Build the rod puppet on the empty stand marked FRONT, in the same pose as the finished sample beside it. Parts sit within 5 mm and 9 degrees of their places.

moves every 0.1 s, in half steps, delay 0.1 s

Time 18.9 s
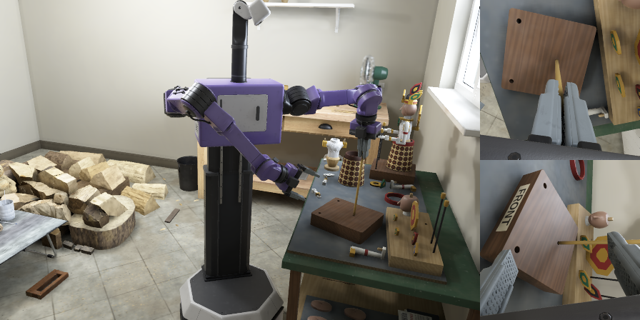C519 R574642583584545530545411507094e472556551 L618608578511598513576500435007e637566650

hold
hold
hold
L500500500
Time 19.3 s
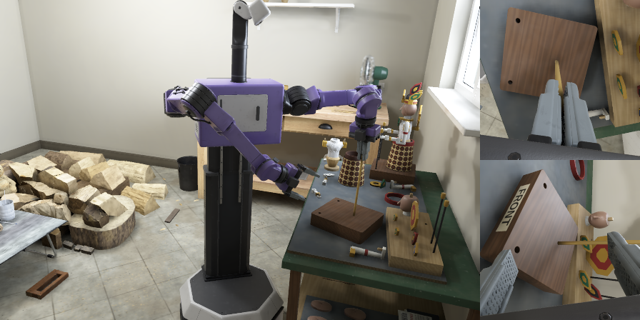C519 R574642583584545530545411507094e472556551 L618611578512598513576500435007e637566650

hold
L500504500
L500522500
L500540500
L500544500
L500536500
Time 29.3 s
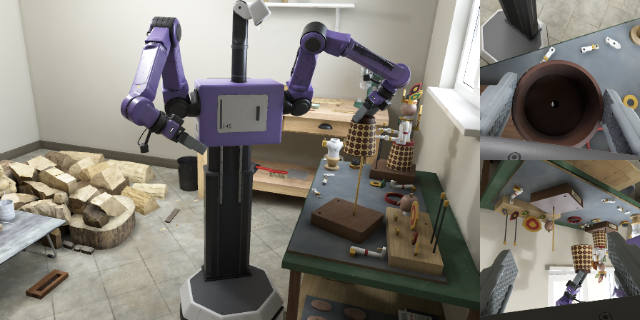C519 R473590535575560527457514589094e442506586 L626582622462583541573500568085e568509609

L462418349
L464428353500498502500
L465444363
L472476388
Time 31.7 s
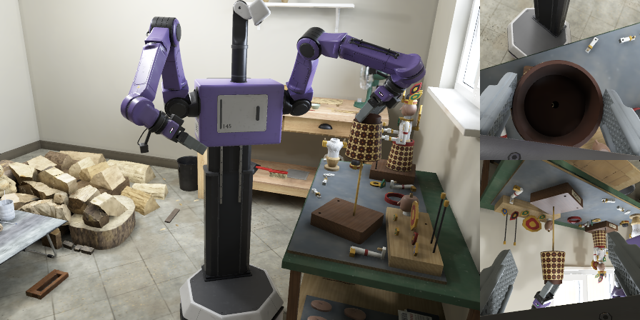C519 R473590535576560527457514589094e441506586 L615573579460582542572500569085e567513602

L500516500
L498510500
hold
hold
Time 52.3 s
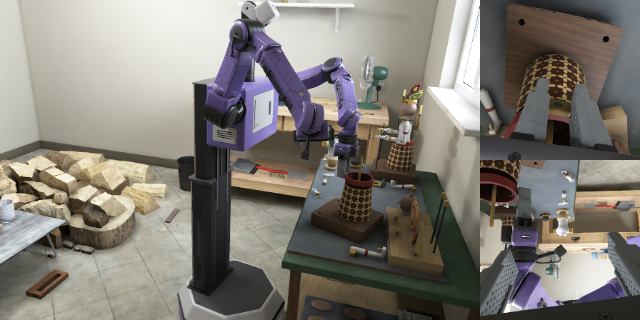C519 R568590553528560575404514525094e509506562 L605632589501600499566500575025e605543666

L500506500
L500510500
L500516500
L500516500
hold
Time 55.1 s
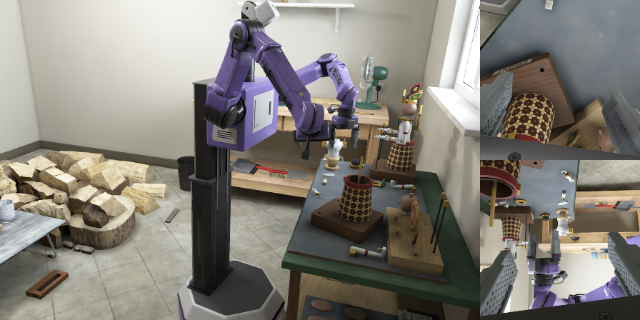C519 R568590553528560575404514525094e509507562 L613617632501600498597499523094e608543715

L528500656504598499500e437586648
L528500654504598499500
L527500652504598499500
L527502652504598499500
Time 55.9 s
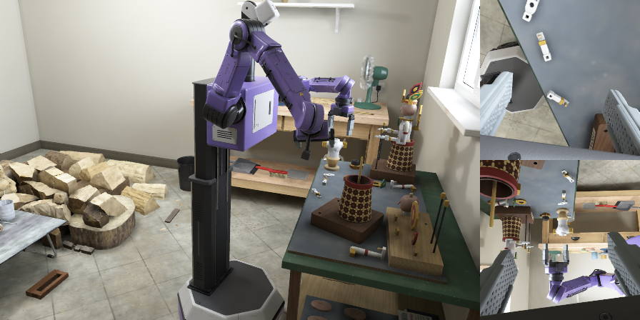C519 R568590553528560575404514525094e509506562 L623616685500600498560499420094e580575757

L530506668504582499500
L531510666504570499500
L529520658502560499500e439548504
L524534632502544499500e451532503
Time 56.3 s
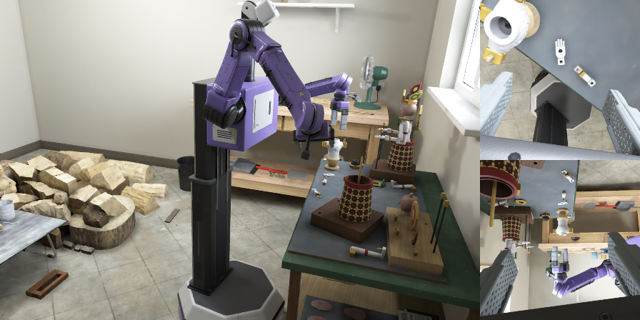C519 R568590554528560575404514525094e509506562 L628617714500600499514499401094e564590762

L518550603502530501500e463528500
L511556561
L504554528
L502538508502502499500
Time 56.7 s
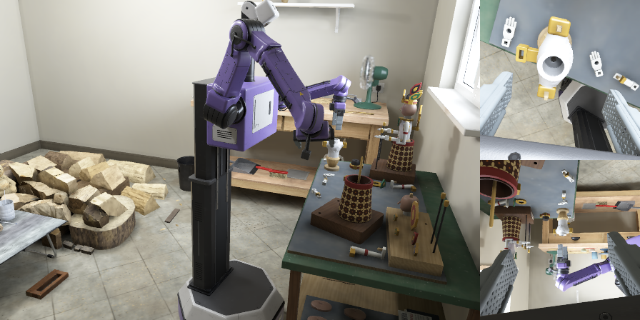C519 R568590554528560575404514525094e509506562 L632624733500600499493499400094e558596761

hold
L500506500
hold
hold
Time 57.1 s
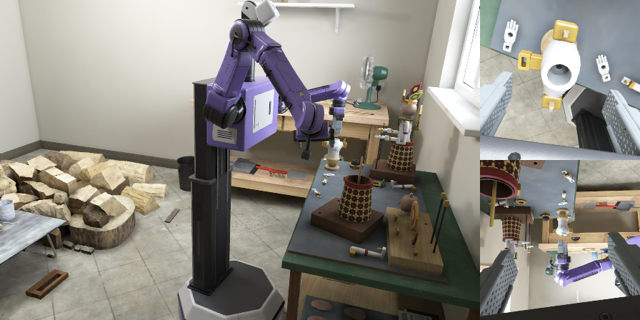C519 R568590554528560575404514525094e509506562 L632629734500600500492500400094e556599761

L500526500502500499468
L501550502
L501566502502500499500
L501562502
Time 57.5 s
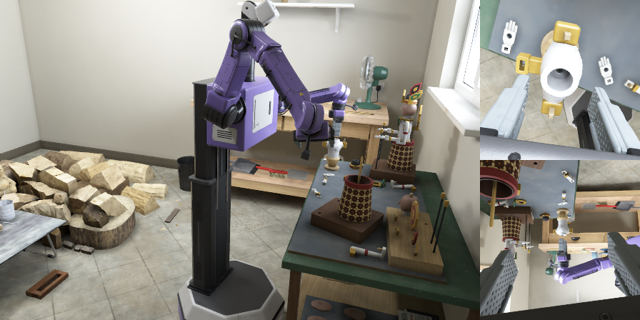C519 R568590553528560575404514525094e509506562 L632634734500600500492500400062e556601760

L500550500e489536484
L500536500
L499522498
hold
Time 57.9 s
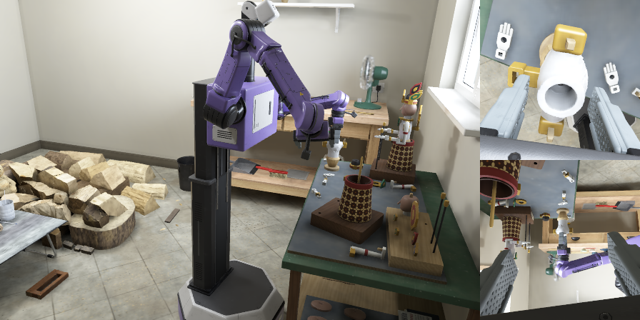C519 R568590554528560575404514525094e509507563 L632642734500600501492501400062e554607757

hold
hold
L498498501500500500460
L498498501500500500460
L500500500500500500460
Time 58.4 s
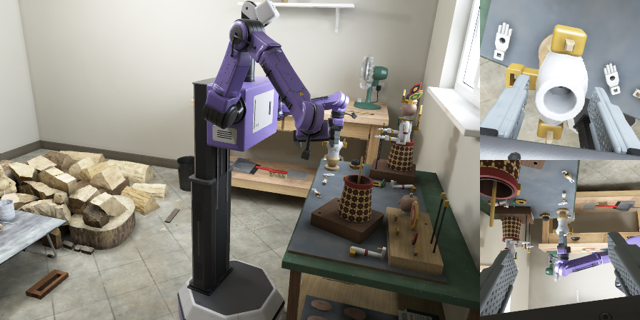C519 R568590554528560575404514525094e509507563 L632643734500600501492501400054e554608757

L500500500500500500490
L500500500500500500490
L500500500500500500490
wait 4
R508506508507512509500e529504521 L500486500
R519514517515528519500e549508534 L500472500
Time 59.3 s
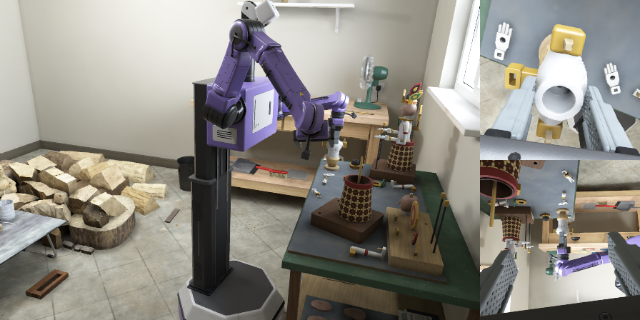C519 R568590554528560575404514525094e509507563 L632643734500600501492501400049e554608757

R530520525527546530500e559512540 L501456502
R534520526537556536500e553514533 L501448502
R532518524545562542500 L500436500
R531516521550564544500 L498424494500502500500
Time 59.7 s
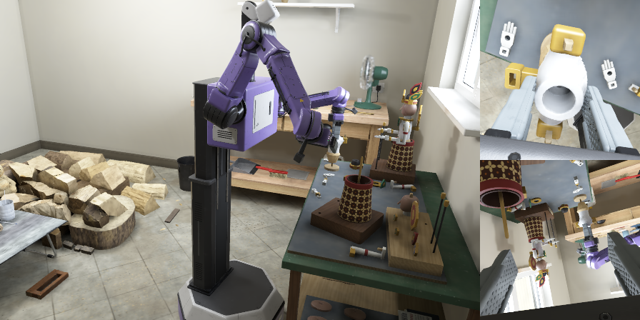C519 R573593558539553575414491550094e517508568 L632636734500600501492501400049e555604759

R528516519554562545500e540518518 L495412481500510500500
R528516519558560544500e534516511 L491406459500524500500
R528514519562558543500 L486404425500546500500
R528514517566556544500 L482408397500568500500
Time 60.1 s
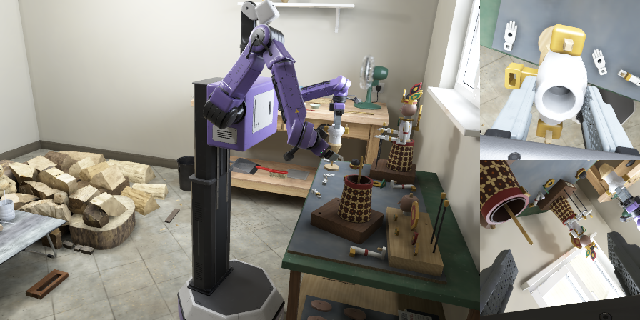C519 R579596561554541573445451568094e525511572 L631621730500600501484501401049e558595762

R528514517568552543500 L478418384500584500500
R528516519569548541500e532522502 L478430384500592500500
R529516521571544539500e525522493 L478440390500594500500
R529518523570538535500e513516478 L480448396500594500500
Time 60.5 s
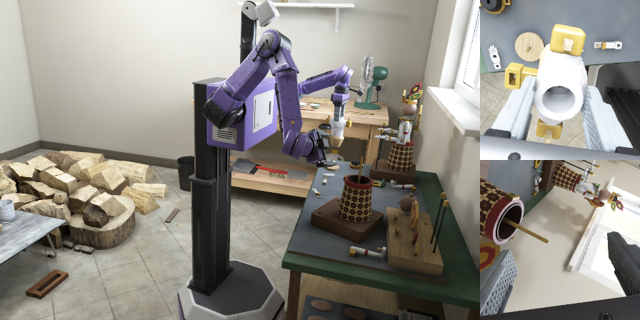C519 R583599564566529569478420555094e531515574 L628608713501600501445501417049e567585762

R527518522560530529500e513516478 L481450400500596500500
R524516518547522520500 L481452401498596499500
R516510512528514513500 L481452401498596499500
L481454400498596499500
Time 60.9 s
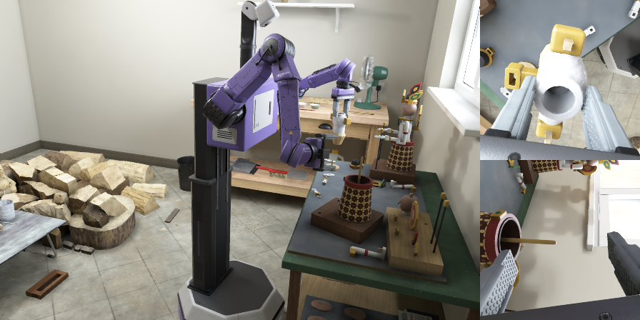C519 R588602568576516563504402521094e534518571 L624598693501600500406501466049e578576758

L482454397500596500500
L481452393500594500500
L482454397500582500500
L482458403498570499500e550444441
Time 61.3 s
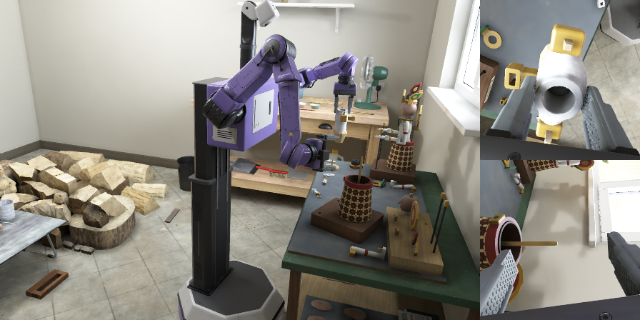C519 R589602569577516562506402517094e535519571 L621590676501600500403501522049e589562751

L483462409498562499500e557472435
L480458396498558501500e570484414
L478450375498552501500e577482389
L475444356498538501500e570464369
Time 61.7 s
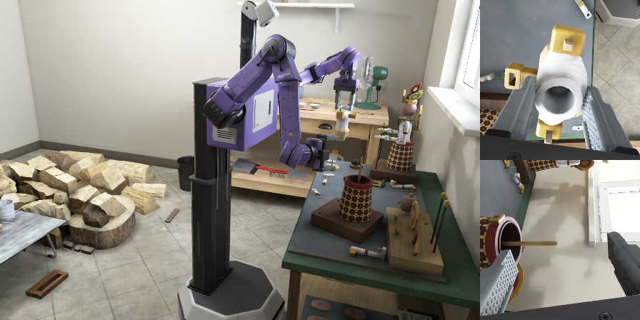C519 R589602569577516562506402518094e535519571 L618583659501600500417501557049e599554739

L472442346e553450361
L470442344e535440356
L470442346e518440354
L471446348e503444352
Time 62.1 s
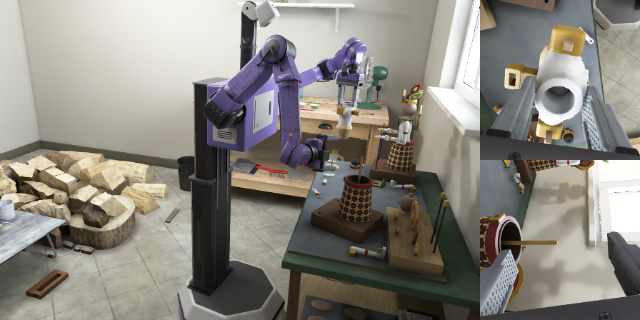C519 R589602569577516562506402518094e535519571 L613573632500600500426500567049e609547715

L473450348e490450349
L472458346e477460349
L475464349e467470349
L477486370e470496369
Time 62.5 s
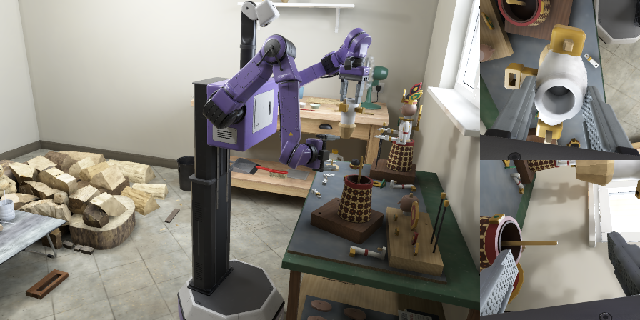C519 R589602569577516562506402518094e535519571 L608565606500600500426500567049e608538689

L483508399e480518398
L491530438e496530439
L500536471e507532473
L504528493e509520493
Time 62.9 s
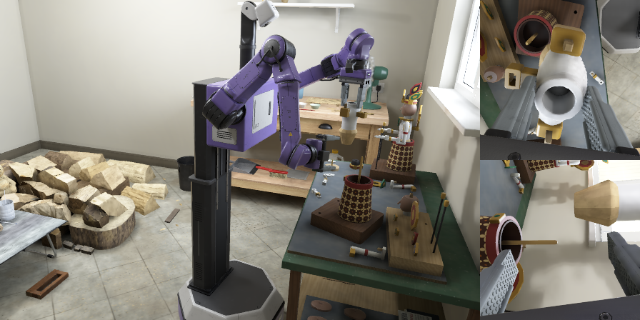C519 R589602569577516562506402518094e535519571 L605567589500600499426501567049e604539670

R501500502
L501504502
hold
hold
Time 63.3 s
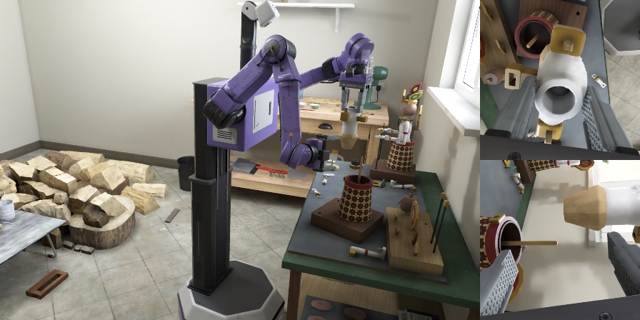C519 R589602569577516562506402518094e535519571 L605570588501600499425501566049e605542669

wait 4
L501498502
hold
hold
hold
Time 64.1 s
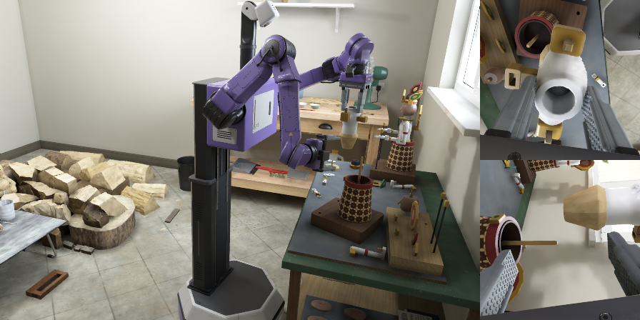C519 R589602569577516562506402518094e535519571 L605570589501600499425501566049e605542669

hold
L515498486
L531496471
L546498456
L551502451502502499500
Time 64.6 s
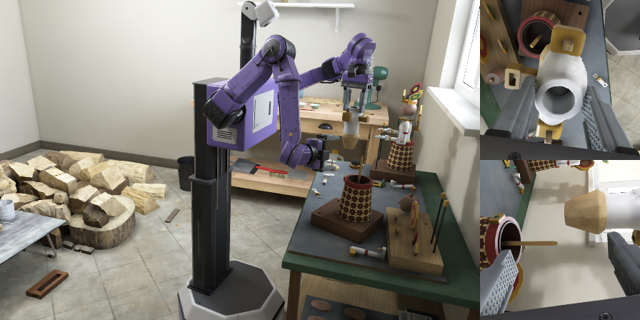C519 R589602569577516562506402518094e535519571 L606570588501600499425501566049e604542667

L546514456
L538524465
L523530479
L512528492
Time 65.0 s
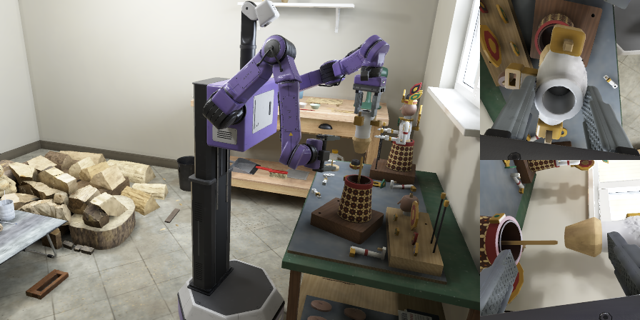C519 R589602569577516562506402518094e535519571 L615571579500600500426500567049e601545657

L502524499
L501520502
L498514501
hold
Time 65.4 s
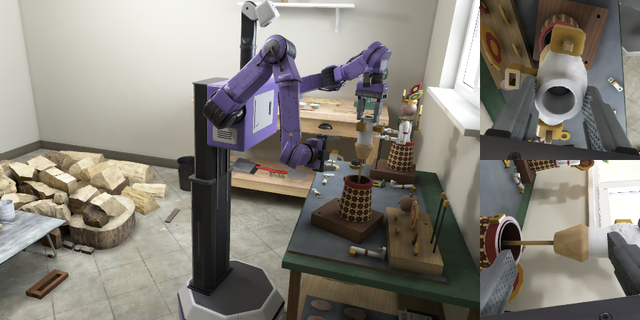C519 R589602569577516562506402518094e535519571 L617576578501600500426501567049e602549656

hold
hold
hold
L500526500
L500554500
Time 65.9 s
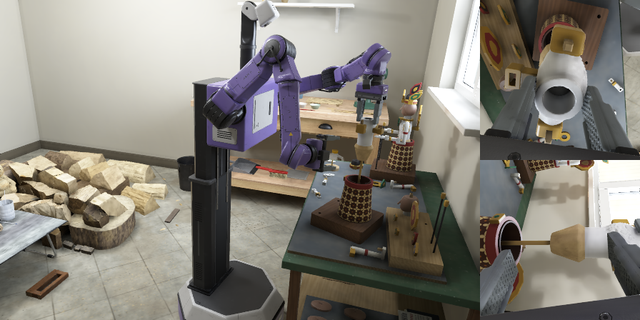C519 R589602569577516562506402518094e535519571 L617577578501600500426501567049e602550656

L501584502
L502596501
L501604502e522586513
L501600502e516586506
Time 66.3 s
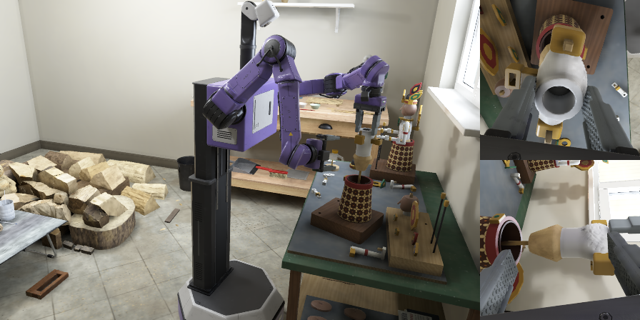C519 R589602569577516562506402518094e535519571 L617587578501600500426501567049e606558658

L499586502e510580508
Re502500499 L499568502e505564505
L501548502e501546504
L500532500e499532502
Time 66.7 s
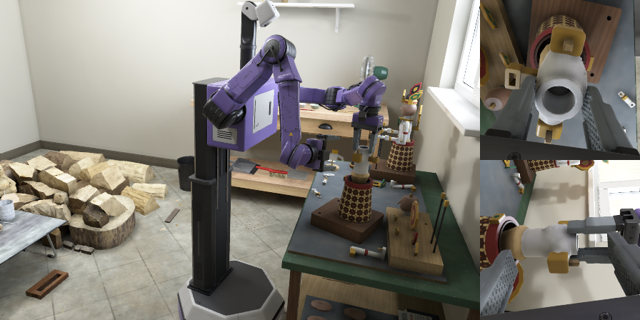C519 R589602569577516562506402518094e535519571 L617604578501600500426501567049e608572659

L500516500
L498506501500500500512
hold
hold
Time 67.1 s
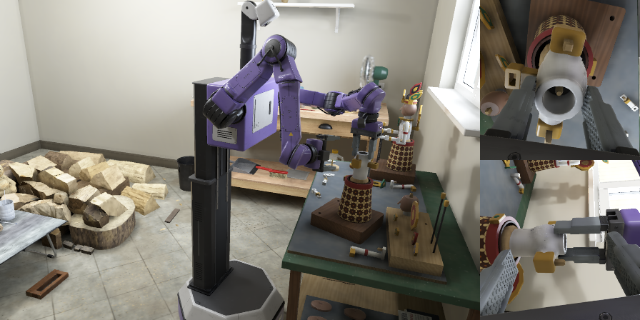C519 R589602569577516562506402518094e535519571 L617609578501600500426501567050e608576659

hold
hold
L500500500
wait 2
L500478500
L501452502500498500500
L500422506498492501500
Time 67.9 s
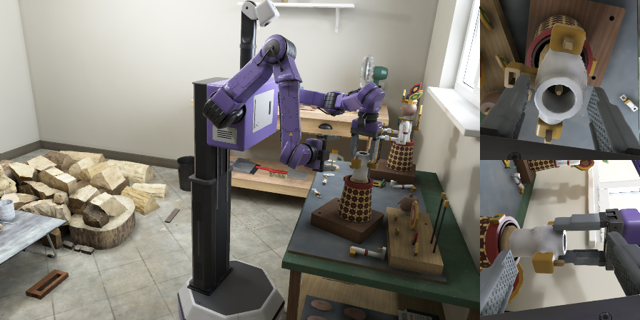C519 R589602569577516562506402518094e535519571 L617609578501600500426501567061e608576659

L499408519496482501500
L503404547492458502500
L506408573489434505500e529440583
L506422588488418508500
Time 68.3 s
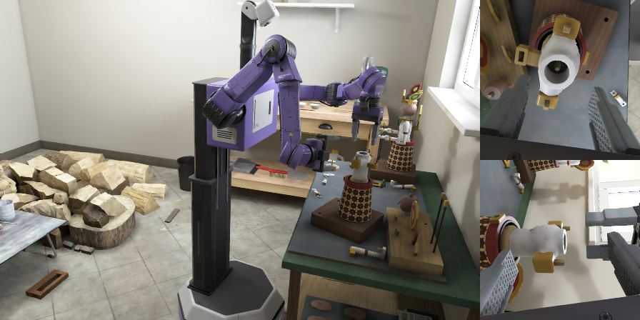C519 R589602569577516562506402517094e535519571 L617594581501600497419502559061e610565662

L506436590487410512500
L504448584485408514500
L505456578486406516500e510468605
L503462572486406518500e504474596
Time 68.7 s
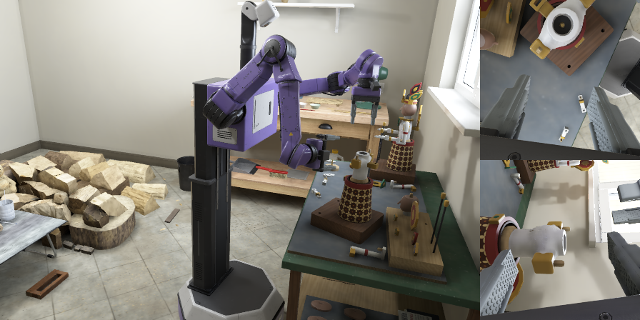C519 R589602569577516562506402518094e535519571 L618582596499599488401500511061e614557681

L505464569487406520500e497476594
L504466567488408524500e492478591
L506468567488410526500e487480589
L505470565489410528500e483484588
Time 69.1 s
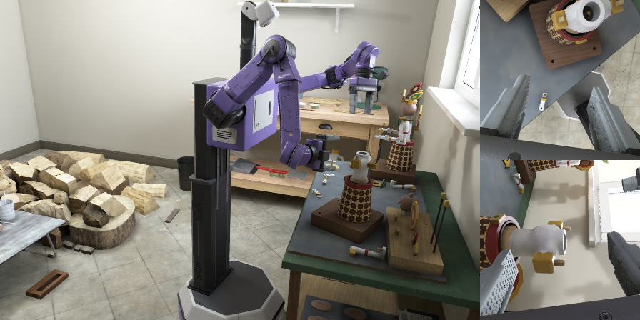C519 R589602569577516562506402518094e535519571 L619575608497598479411488457061e614552698

L505470563489410528500e480488584
L505470563490410530500
L503470563491412534500
L505470565491414536500
